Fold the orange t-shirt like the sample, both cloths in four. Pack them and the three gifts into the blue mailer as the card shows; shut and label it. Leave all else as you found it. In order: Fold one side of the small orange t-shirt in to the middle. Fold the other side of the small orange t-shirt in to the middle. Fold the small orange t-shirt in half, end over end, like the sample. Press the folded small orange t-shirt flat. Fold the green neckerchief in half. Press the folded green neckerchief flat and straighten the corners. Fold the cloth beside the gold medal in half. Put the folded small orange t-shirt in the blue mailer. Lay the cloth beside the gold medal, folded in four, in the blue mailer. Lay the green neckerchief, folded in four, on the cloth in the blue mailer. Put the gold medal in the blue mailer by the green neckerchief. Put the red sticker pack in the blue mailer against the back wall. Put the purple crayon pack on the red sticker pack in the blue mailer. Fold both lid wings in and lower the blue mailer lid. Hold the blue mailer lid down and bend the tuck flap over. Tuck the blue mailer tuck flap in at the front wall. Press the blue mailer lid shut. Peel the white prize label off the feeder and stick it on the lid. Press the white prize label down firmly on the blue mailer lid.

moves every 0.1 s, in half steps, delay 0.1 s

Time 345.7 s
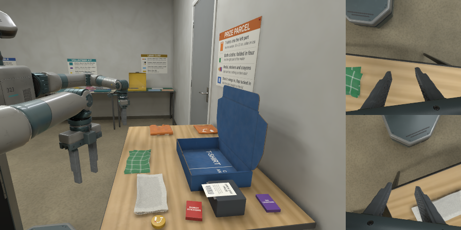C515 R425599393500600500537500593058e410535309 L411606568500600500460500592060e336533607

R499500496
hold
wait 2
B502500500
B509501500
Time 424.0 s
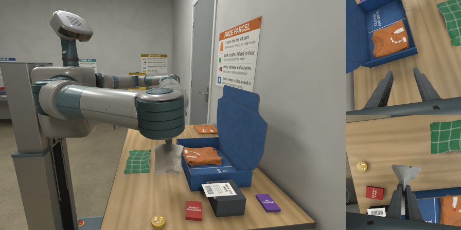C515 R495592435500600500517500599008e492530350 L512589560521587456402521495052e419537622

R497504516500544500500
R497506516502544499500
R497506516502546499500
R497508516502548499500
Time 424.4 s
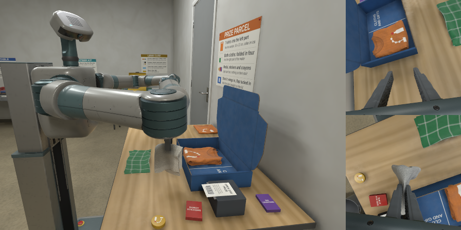C515 R494593438500600500542500591008e494530353 L512589560521587456402521495052e419537622

R497508516500548500500
R497508518500548500500
R499508517500548500500e511500522
R499510517500548500500
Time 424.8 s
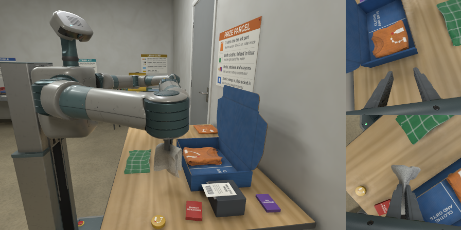C515 R494595441500600500565500576008e495531356 L512589560521587456402521495052e419537622

R501510516500548500500
R499512517502546499500
R501512516500546500500
R501512516500544500500
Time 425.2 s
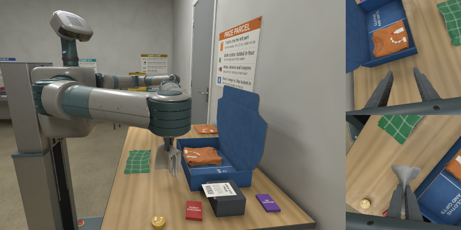C515 R495597444500600500585500552008e497532359 L512589560521587456402521495052e419537622

R505514517499542503500
R508518518499540504500
R512520517499538504500
R516522516499538504500
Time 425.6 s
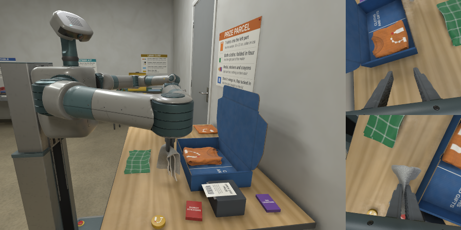C515 R496600447498600499594502534008e498535363 L512589560521587456402521495052e419537622

R517522516499536504500
R517520516499532504500
R518518511499520504500
R521518506499510504500
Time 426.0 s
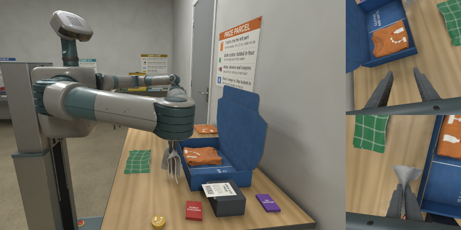C515 R499604450495600499599505516008e499537366 L512589560521587456402521495052e419537622

R524516503500504506500
R525514500500502506500
R519510500
hold
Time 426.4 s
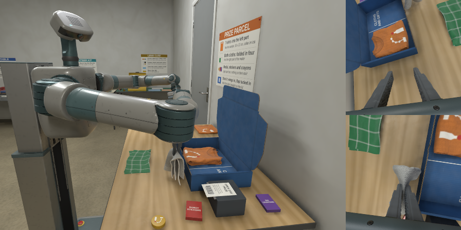C515 R503607451491600499599509514008e500539367 L512589560521587456402521495052e419537622

hold
hold
hold
R508504500499500504500
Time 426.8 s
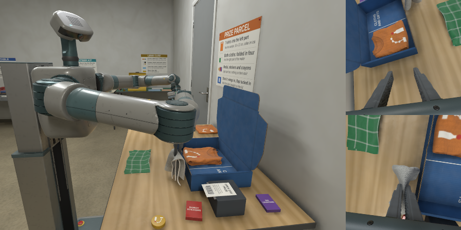C515 R504607451491600499599509514008e500539367 L512589560521587456402521495052e419537622

R519510500498500507500
R530514503499500509500
R535516504499500509500e507504521
R537516503499502511500
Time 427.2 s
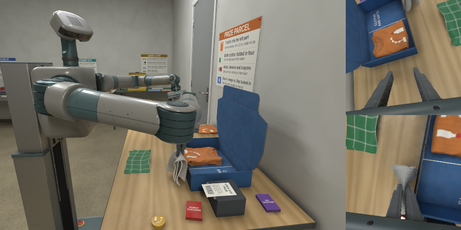C515 R509610452486599498598515514008e500541370 L512589560521587456402521495052e419537622

R537514503499502511500
R539514503498500513500
R539514503498500513500
R541514504497500511500
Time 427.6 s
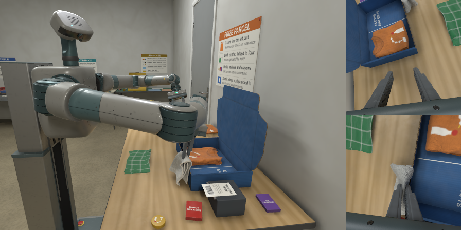C515 R515612452479598497597521514008e502542374 L512589560521587456402521495052e419537622

R542514506499500511500
R544514505499500509500
R544514505500500506500
R545514505500500506500
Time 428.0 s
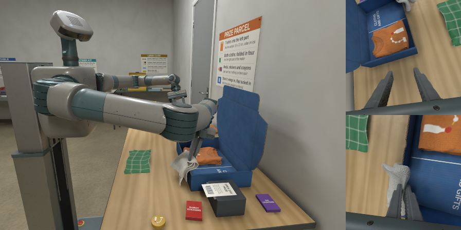C515 R522615454473596496595528514008e503544380 L512589560521587456402521495052e419537622

R544516505500500506500
R543518503
R539522505499500504500
R539524503499500503500
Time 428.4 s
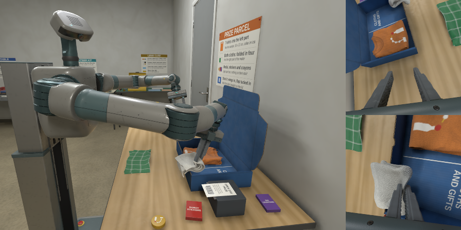C515 R530618455469595496594531514008e504545387 L512589560521587456402521495052e419537622

R537526503499500504500
R535528504
R533530504499500503500
R532528503499500503500
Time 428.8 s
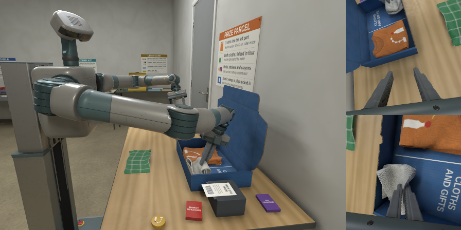C515 R537624456467594495593534513008e504548394 L512589560521587456402521495052e419537622

R530526503
R530524501501500502500
R528524502499500503500
R528522502
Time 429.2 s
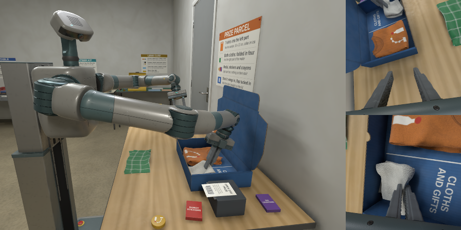C515 R542627457465594495593535513008e504550401 L512589560521587456402521495052e419537622

R526522502499500503500
R526520502501500502500
R521520502501500502500
R515512500
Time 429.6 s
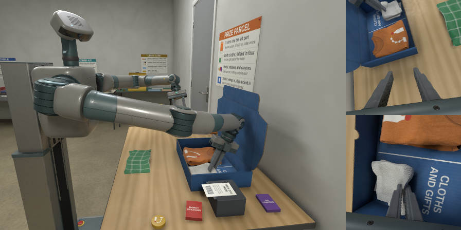C515 R547631457463593495592537513008e504552411 L512589560521587456402521495052e419537622

hold
hold
hold
hold
hold
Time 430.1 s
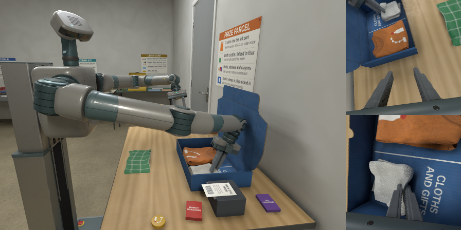C515 R548632457464593495592537513008e503552413 L512589560521587456402521495052e419537622

R497498497501500502500
R495498497
hold
hold
hold
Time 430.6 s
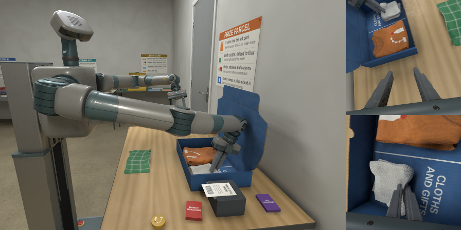C515 R548632457463593495592537513008e503553413 L512589560521587456402521495052e419537622

R501498497
R508500500500500500510
R508500500499500498504
R508500500499500496508
R506498498
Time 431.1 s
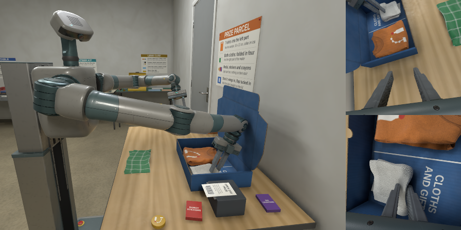C515 R549633458463593495592537513018e503553416 L512589560521587456402521495052e419537622

R504498499501500496518
R504498499501500496500
R506498498502500493518
R516494499503500489500
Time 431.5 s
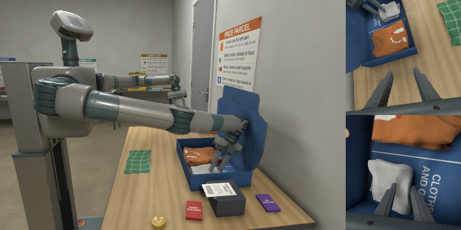C515 R551633458466594495593535513040e503552416 L512589560521587456402521495052e419537622

R528492502504500480505
R534486502504500472500
R532480503504500467503
R528464502504500467500
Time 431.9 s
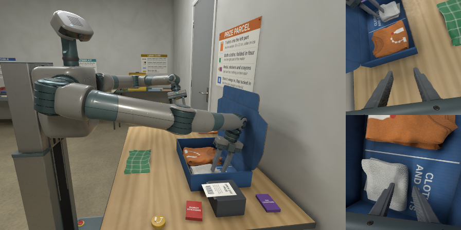C515 R556632459477597496596523514048e504550408 L512589560521587456402521495052e419537622

R521448502506500467500
R515436502506498471500
R506432500505498475505
R496434499505496482500
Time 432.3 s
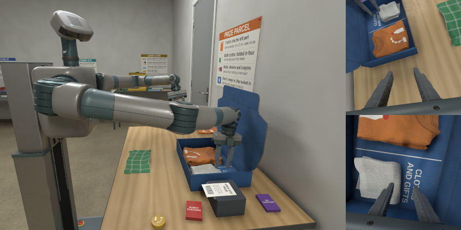C515 R560622459497600499599503515053e505543396 L512589560521587456402521495052e419537622

R485438498503496489500
R474442496502494493500
R463444497500494494503
R454448493500494494500
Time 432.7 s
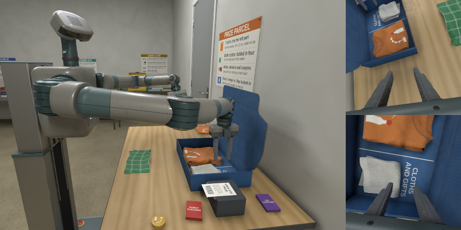C515 R557613459503600500598497518056e505537389 L512589560521587456402521495052e419537622

R446452494501494496500
R441458493501494496500
R437462494501496497504
R436468495501496497500
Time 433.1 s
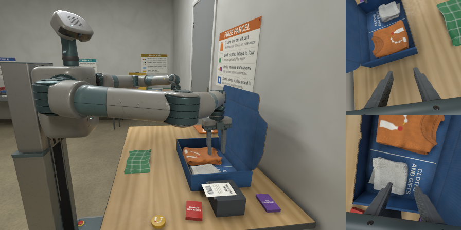C515 R549605458507600501598493521060e504533381 L512589560521587456402521495052e419537622

R439472494501496497500
R456482495
hold
hold
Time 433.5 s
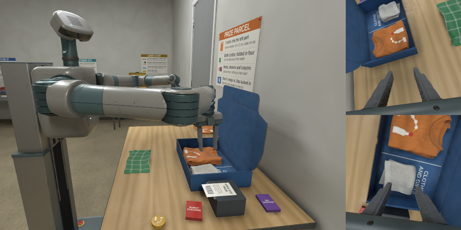C515 R539601458509600501597491523060e503531377 L512589560521587456402521495052e419537622

hold
R497498499
hold
R485498500500494500500
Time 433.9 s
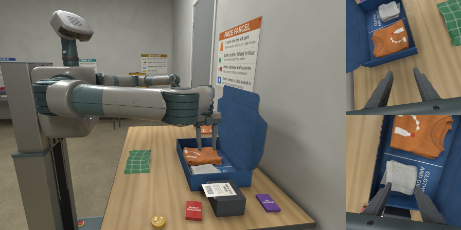C515 R539601458509600501597491523060e503531377 L512589560521587456402521495052e419537622

R466498506498484501500
R447498510499476503500
R433498515499470503500
R426500517499466503500e501496504
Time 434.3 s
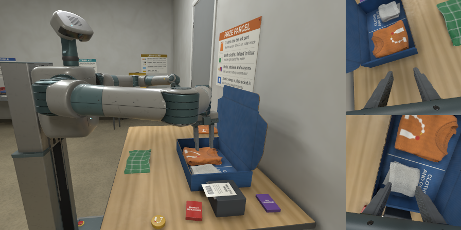C515 R534601459508600501594492532060e503531377 L512589560521587456402521495052e419537622

R420502519497462505500
R415502522497460505500
R412504526497458505500
R406504529497458505500
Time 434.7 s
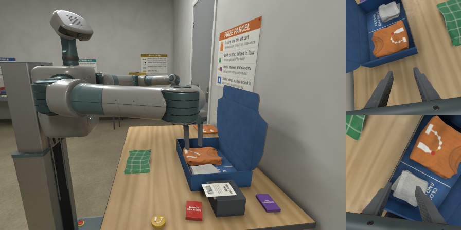C515 R520602463506600501585494552060e503531378 L512589560521587456402521495052e419537622

R405504530497456505500
R401504533497456505500
R400506535497454505500
R399508538497454505500
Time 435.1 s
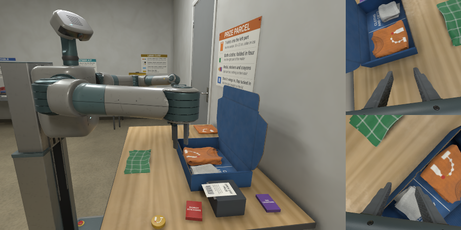C515 R502603469503600501567498574060e504531384 L512589560521587456402521495052e419537622

R399508538497452505500
R399512540499454504500e507510563
R400520542499454503500e507510569
R401528546501454502500 Le506498498
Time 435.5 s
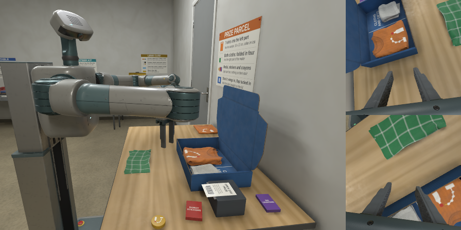C515 R485605476501600500544500590060e506533395 L512589560521587456402521495052e419537622

R404536547500456500500
R406542548501458502500
R408548548501458502500
R412550546501460502500
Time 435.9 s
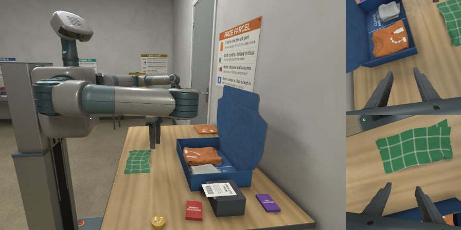C515 R470612485500600500519500598060e506537409 L512589560521587456402521495052e419536622

R416550545500462500500
R419548544500464500500
R426546544502468499500
R442536535502474499500
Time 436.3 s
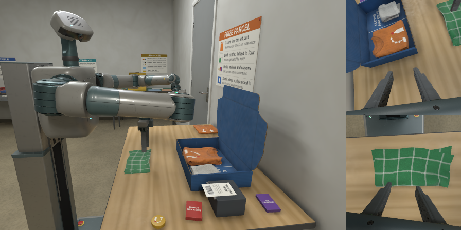C515 R457620492500600499500501600060e503544424 L512589560521587456402521495052e419536622

R464522520
hold
hold
hold
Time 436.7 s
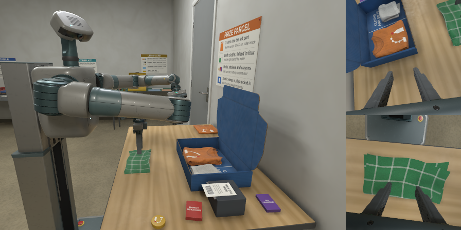C515 R452624496501600500491500600060e502547429 L512589560521587456402521495052e419536622

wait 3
R499498498
hold
hold
R496508499
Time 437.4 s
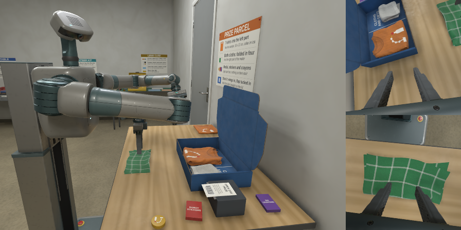C515 R452624496500600500491500600060e502547429 L512589560521587456402521495052e419536622

R492518500500498500504
R488530502
R488534502500498500506
R488538502
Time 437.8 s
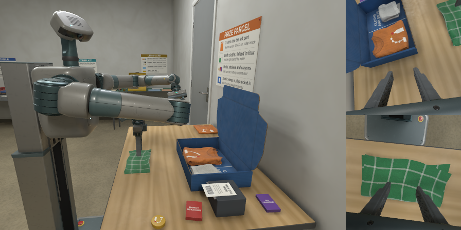C515 R450628496500600500490500600066e501550430 L512589560521587456402521495052e419536622

R487538500500498500500
R489538499
R491536499
R495536497
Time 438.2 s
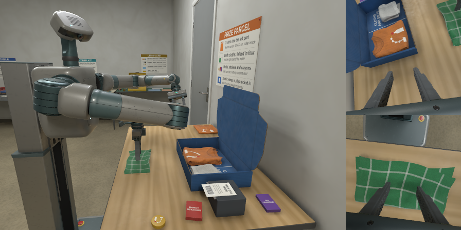C515 R449636496500600500489500599066e500554431 L512589560521587456402521495052e419536622

R497530499
R497520497
hold
hold
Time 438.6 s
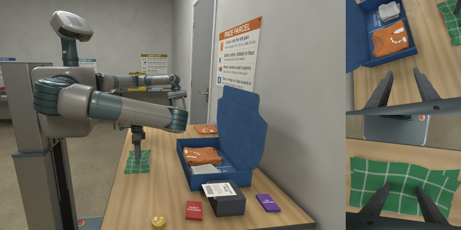C515 R449639496500600500489500599066e499557430 L512589560521587456402521495052e419536622

hold
R499502498500500500494
hold
hold
hold
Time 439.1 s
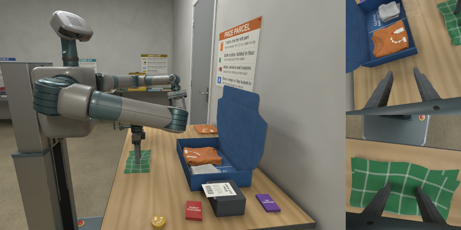C515 R449639496500600500489500599061e499557430 L512589560521587456402521495052e419536622

R499502496500500500493
hold
hold
hold
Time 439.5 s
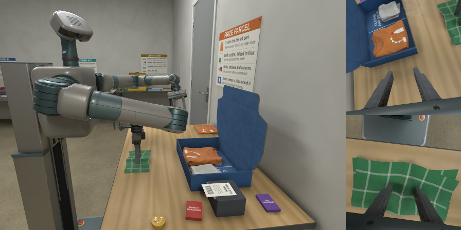C515 R449639496500600500489500599054e499557430 L512589560521587456402521495052e419536622

R499502498500500500493
hold
hold
hold
R497502497500500500494
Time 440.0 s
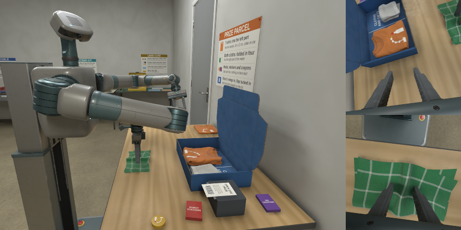C515 R449639496500600500489500599047e499557430 L512589560521587456402521495052e419536622

hold
hold
hold
R499502498500500500494
hold
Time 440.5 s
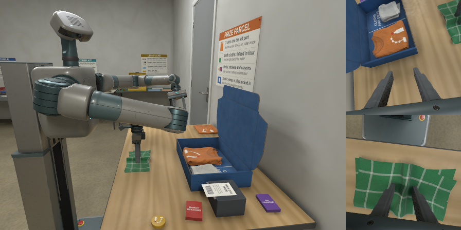C515 R449639496500600500489500599036e499557430 L512589560521587456402521495052e419536622

hold
hold
R499502496500500500493
hold
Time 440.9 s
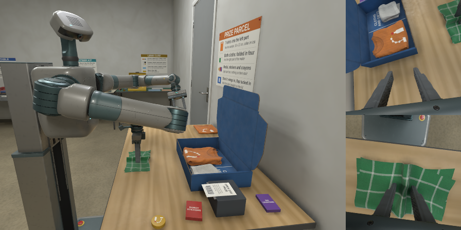C515 R449639496500600500489500599030e499557430 L512589560521587456402521495052e419536622

hold
hold
R499502498500500500493
hold
hold
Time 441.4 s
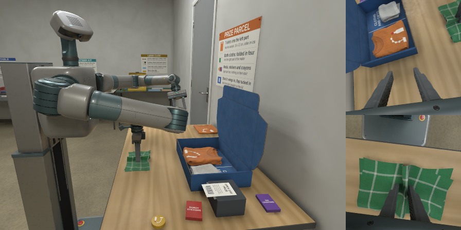C515 R449639496500600500489500599023e499557430 L512589560521587456402521495052e419536622

hold
R497502499500500500494
hold
hold
